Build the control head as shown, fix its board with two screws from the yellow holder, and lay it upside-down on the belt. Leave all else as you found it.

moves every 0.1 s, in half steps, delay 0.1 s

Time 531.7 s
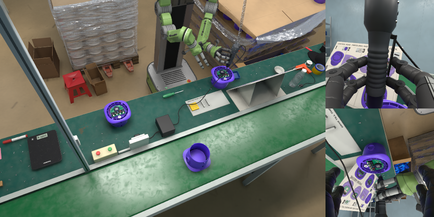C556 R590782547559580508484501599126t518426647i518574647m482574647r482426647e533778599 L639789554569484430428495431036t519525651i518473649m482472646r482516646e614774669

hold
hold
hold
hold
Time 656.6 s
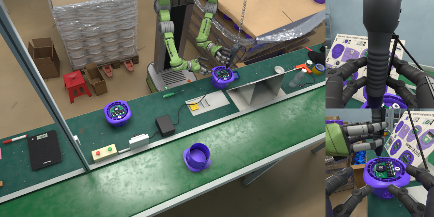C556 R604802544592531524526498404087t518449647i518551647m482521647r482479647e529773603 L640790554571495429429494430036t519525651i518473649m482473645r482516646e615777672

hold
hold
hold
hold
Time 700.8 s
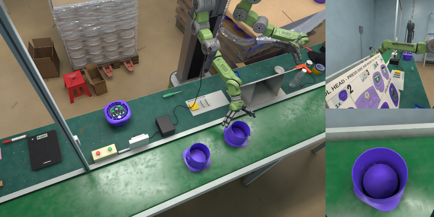C556 R645810446527570434408500461126t519399627i518602629m482602629r482398629e598765559 L725768552427493432432500574126t518600627i518397629m482397629r482602629e701769626

R473456562
R475466554
R480474543
R485478533
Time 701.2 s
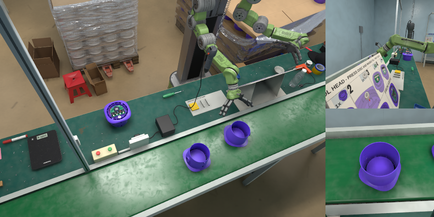C556 R640803458527570434408500462126t519399627i518602629m482602629r482398629e594766570 L725768552427493432432500574126t518600627i518397629m482397629r482602629e701769626

R491488520
hold
R498498501
hold
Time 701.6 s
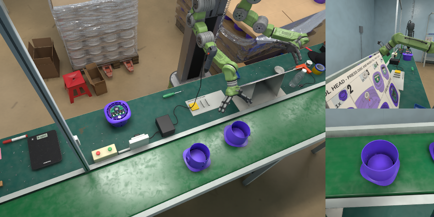C556 R639801460527571435408500462126t519399627i518602629m482602629r482398629e593766572 L725768552427493432432500574126t518600627i518397629m482397629r482602629e701769626

hold
hold
hold
hold
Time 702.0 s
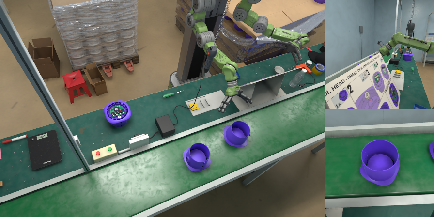C556 R639801460527571435408500462126t519399627i518602629m482602629r482398629e593765572 L725768552427493432432500574126t518600627i518397629m482397629r482602629e701769626

hold
hold
hold
hold
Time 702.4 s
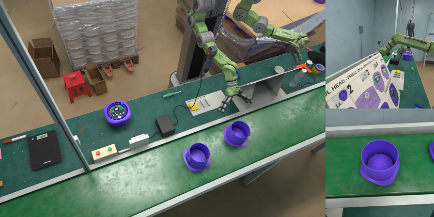C556 R639801460527571435408500462126t519399627i518602629m482602629r482398629e593765572 L725768552427493432432500574126t518600627i518397629m482397629r482602629e701769626

done
